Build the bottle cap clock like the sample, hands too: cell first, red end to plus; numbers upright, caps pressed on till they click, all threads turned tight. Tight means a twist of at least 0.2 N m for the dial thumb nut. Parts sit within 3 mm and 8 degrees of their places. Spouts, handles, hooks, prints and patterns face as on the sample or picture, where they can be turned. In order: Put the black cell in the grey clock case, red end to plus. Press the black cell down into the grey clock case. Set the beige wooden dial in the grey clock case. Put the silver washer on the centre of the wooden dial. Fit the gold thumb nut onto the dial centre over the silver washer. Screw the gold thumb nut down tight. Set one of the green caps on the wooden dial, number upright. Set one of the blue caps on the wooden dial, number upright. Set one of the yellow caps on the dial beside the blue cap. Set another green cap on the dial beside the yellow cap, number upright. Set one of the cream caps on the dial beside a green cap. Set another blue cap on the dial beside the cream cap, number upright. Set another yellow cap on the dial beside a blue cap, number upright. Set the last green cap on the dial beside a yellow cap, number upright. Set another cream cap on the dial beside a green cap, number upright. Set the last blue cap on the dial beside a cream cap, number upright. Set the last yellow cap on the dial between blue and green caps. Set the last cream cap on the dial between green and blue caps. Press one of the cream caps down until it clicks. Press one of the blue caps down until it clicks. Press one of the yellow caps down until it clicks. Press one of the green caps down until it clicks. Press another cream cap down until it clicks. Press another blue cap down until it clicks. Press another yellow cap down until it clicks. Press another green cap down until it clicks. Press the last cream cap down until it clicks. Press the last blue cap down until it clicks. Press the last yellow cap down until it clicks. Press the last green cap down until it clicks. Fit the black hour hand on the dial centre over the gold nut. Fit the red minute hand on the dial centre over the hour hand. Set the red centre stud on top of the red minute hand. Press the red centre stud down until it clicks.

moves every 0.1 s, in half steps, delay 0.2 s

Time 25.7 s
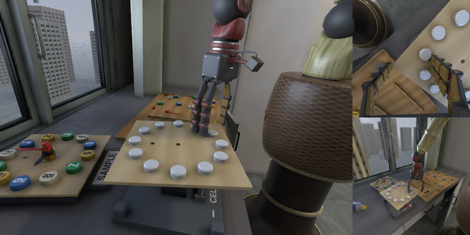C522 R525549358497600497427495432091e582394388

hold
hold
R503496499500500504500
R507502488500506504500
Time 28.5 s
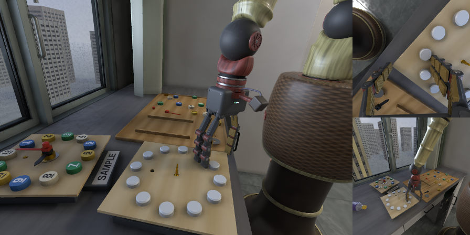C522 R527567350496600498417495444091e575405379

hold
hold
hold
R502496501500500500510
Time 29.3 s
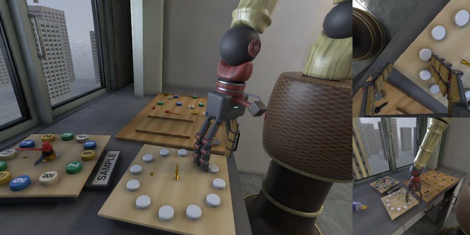C522 R527569350495600497418494444091e574407378

hold
hold
hold
R502484501
R503470503500500500460
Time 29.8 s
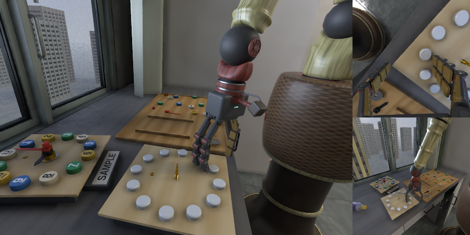C522 R527569350495600497417494444099e574407378

R506456513500496500460
R509454525500492500460
R512462539501482498500
R512474550501474496460
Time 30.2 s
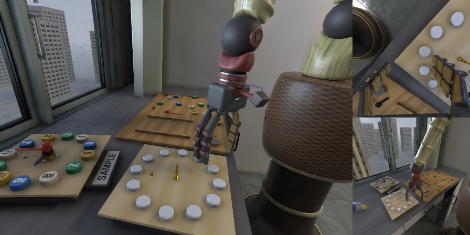C522 R528563351495600497419494442097e576403380

R514486557501466496464
R515494560503464499500
R517500559503462499500
R517502559503462497500
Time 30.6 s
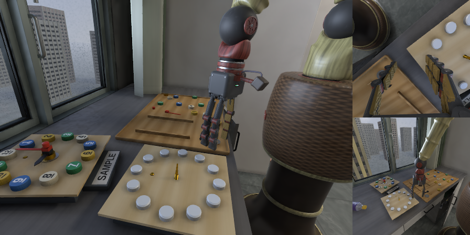C522 R530559362497600497431496427065e579398387

R514502557503462499500
R514506557503462499500
R515510558504462500500
R515512558504462500500
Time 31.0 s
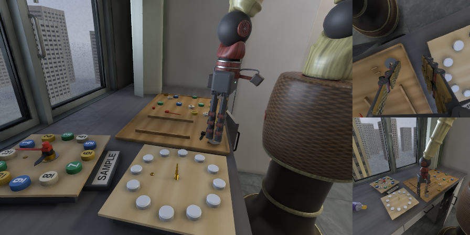C522 R532560373499600497454497411051e579397393

R514516555504468500500
R512520550503476499500
R510522534502486501500
R506520517502494501500
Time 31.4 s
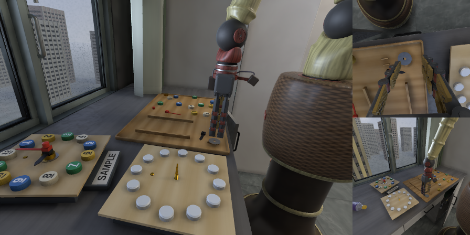C522 R535563385500600500476500403051e577398398

R504512506
R503502503500500500500
hold
hold
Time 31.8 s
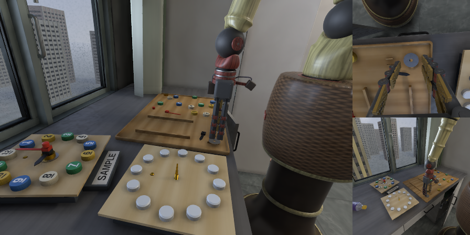C522 R536567388500600500481500402051e574401399

R502512501
R502528501
R504534501
R502528501
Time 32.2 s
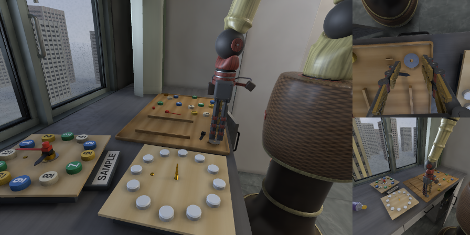C522 R536569389500600500481500402051e574401399

R502516501
hold
hold
R502496501500500500460
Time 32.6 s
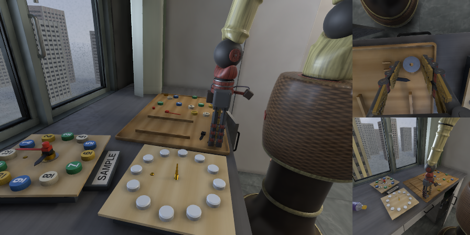C522 R536575389500600500481500402051e570406398

R502496501500500500460
R502496501500500500460
hold
hold
R502496501499500502460
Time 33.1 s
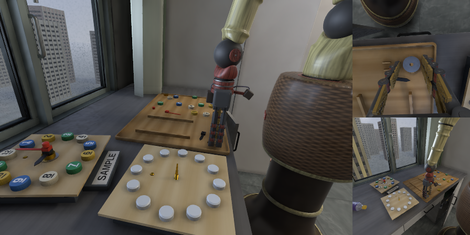C522 R536575389500600500481500402051e570406398

R502496501499500502460
R504498501500500500500
R504498501
hold
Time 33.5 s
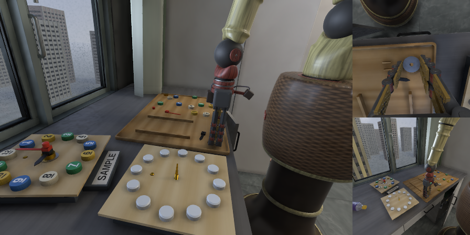C522 R536574389500600500481500402040e570406398

hold
hold
R502484501
R499470497
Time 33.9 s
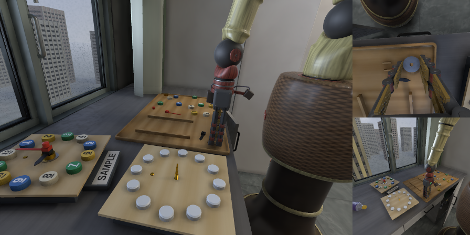C522 R536575389500600500481500402039e570406398

R490450483
R482440465500498500500
R466440441500496500500
R455450424501494498500
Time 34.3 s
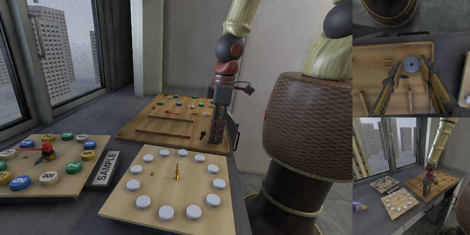C522 R535570387500600500481500402039e573402398

R446462414499494497500
R445468411499492497500
R447472412498492499500
R449472413498494499500
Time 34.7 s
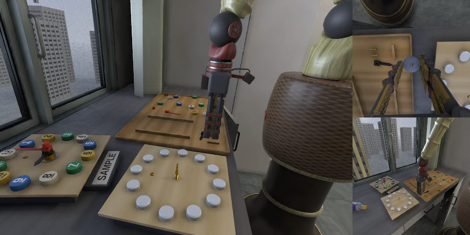C522 R526559373501600501484501401039e575399392

R447472412498494499500
R446470409498494499500
R447476412498492499500
R450482415498492499500
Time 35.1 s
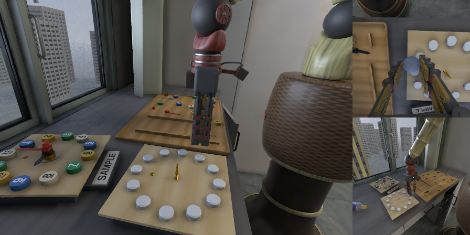C522 R515554354502600501489501401039e572402384

R456496426
R466508441497496501500
R481518467
R493518486
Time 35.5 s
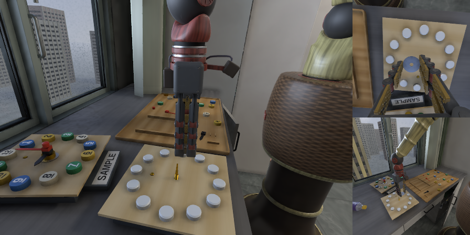C522 R504551337504600501494501400039e568409375

R501512498
hold
hold
hold
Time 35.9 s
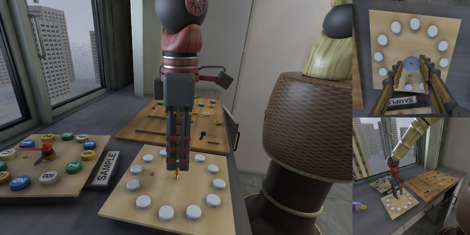C522 R501556332504600500495500400039e565414372

R502506501
R501514503
R503522503
R501524503
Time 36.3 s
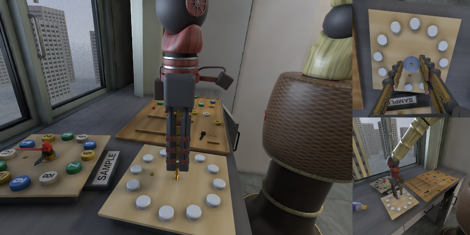C522 R501556332503600500495500400039e565414372

R504528501
R504526501
R504520501
R502516501
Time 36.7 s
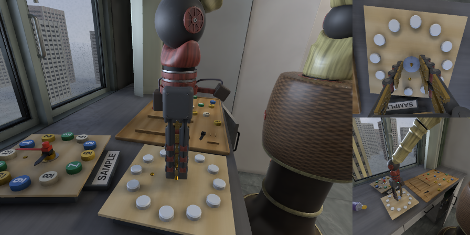C522 R501562332504600500495500400039e563418371

R502512501
R502510501
R502504501
hold
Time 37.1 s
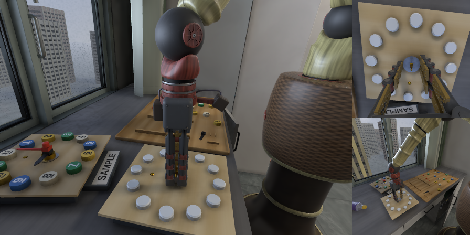C522 R501566332503600500495500400039e562421370

hold
R502500501500500500510
R502500501500500500509
hold
hold
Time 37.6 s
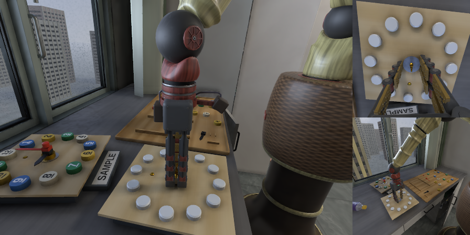C522 R501567332503600500495500400039e562421370

hold
hold
hold
hold
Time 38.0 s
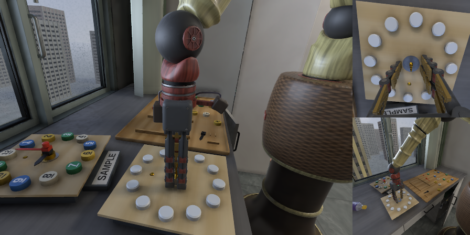C522 R501567332503600500495500400048e561421370

R504484501
R504466501500500500508
R503440503500498500500
R504428512500496500500
R501432539500492500500
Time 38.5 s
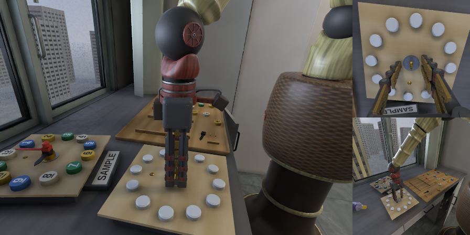C522 R501565332503600500495500400048e562419371

R498448568502486501500
R495472597502482501500
R494488612500480500500
R495500619501480498500
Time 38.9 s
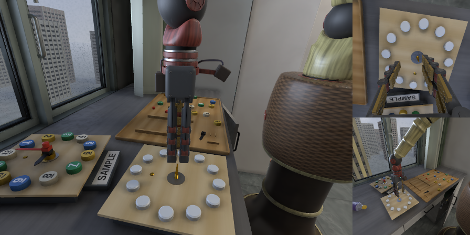C522 R501552339503600500501500400056e566410377

R493502618500480500500
R495504619502480501500
R495504619502480501500
R495506619502480501500
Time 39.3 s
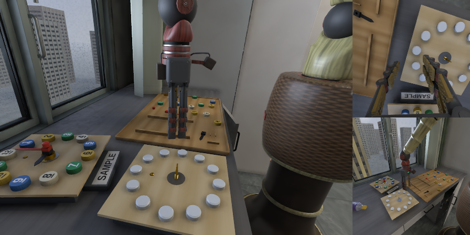C522 R499552363503600500516499401056e565406389

R493504618502480501500
R495504619502480501500
R495504619502480501500
R495506619502480501500
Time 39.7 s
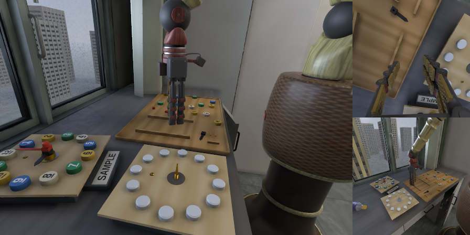C522 R497553387503600500530500404056e564404402

R493504618501480503500
R495504619501480503500
R495504619502480501500
R495506619502480501500
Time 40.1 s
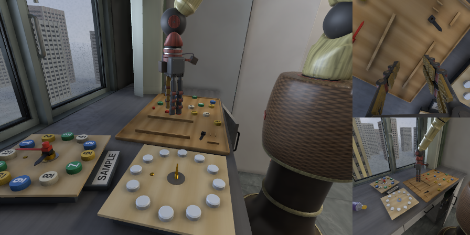C522 R496555411502600500543500410056e562404414

R493506618502480501500
R493504618502480501500
R493502618502480501500
R493504618502480501500
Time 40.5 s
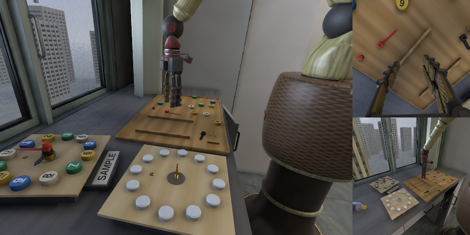C522 R494557436501600500556500417056e561406428

R493504618501480503500
R493506618499480502500
R493504618502480501500
R493504618502480501500
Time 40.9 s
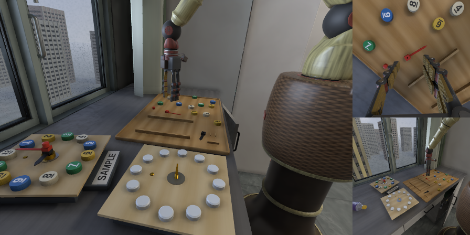C522 R493558460501600500567500426056e560410441

R493504618502480501500
R493504620501480503500
R495504619502480501500
R493504618502480501500
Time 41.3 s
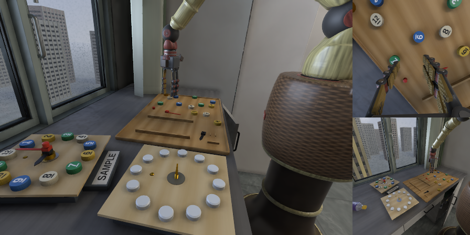C522 R491560485501600500577500437056e560416454

R493504618502480501500
R494506616499480502500
R496510613499482502500
R496516600501484503500
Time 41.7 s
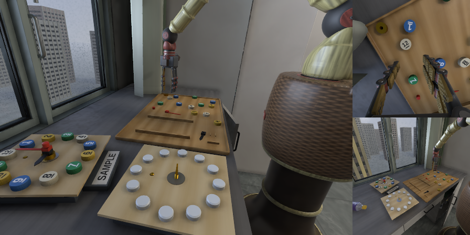C522 R489561509501600500586500449056e559425467

R496522580502486501500
R497524550502490501500
R499522523
R500512504
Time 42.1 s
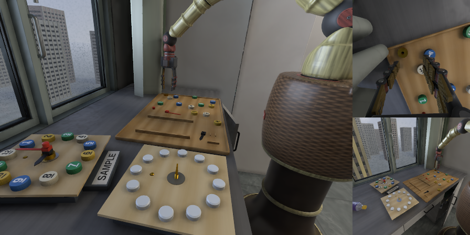C522 R488565531500600499591499460056e559436479

hold
hold
hold
hold
